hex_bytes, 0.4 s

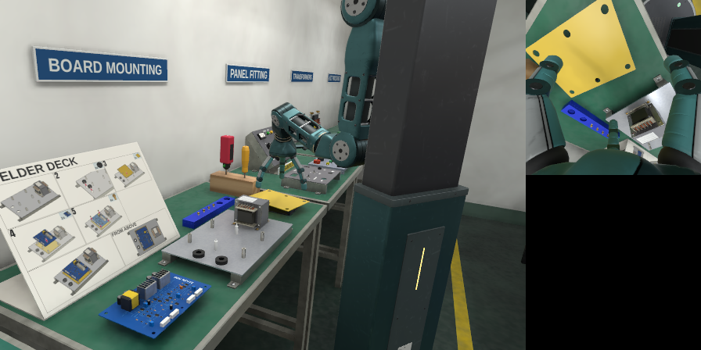R 83 355 1187, 3 100 -2, -7 -2 -100, 148, tips 0 -86 151, 74 43 151, -74 43 151. Base. Camera 1270, 2 27 96, 100 -6 0

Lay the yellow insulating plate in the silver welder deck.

7FB69A8F97D57D895600080077D79D86A83D7A27A183E7A3800800800
